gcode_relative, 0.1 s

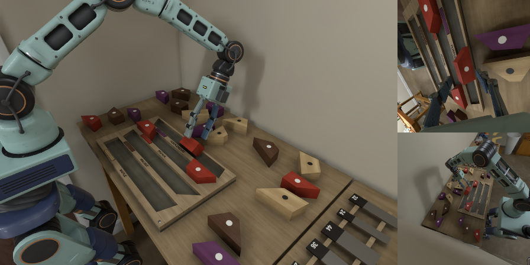R 466 -183 86, -50 -1 -87, 87 1 -50, 70. Base. Camera 75 -695 537, 50 65 -57, 78 -62 -3

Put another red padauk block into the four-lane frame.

G91 G1 X0.2 Y-0.1 Z-0.8 A0.1 B0.1 C0.0 S70.0
